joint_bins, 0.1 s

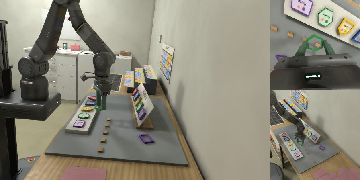R joints 17 35 96 0 48 -46, 471 -194 103, 1 0 -100, -48 87 0, 56. Torso joints 442. Base. Camera 597 -1148 487, 3 96 -29, 99 0 10

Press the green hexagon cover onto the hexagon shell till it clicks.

130 126 141 126 117 127 105 128 128 128 128
